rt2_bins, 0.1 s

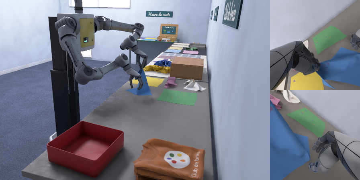R 557 -61 64, 2 0 -100, 100 -7 2, 43, tips 14 21 134, 25 80 135, 7 81 135, -11 81 131. L 546 123 179, 3 0 -100, -100 -3 -3, 0, tips 17 -44 135, 25 -52 135, 8 -54 136, -11 -52 132. Base. Camera 1018 -1572 586, -28 90 -33, 95 31 3

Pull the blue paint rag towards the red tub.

0 128 130 125 128 128 128 149 128 128 128 128 128 128 128 128 128 128 128 128 128 128 128 128 128 128 255 128 128 128 128 128 128 128 128 128 128 128 128 128 128 128
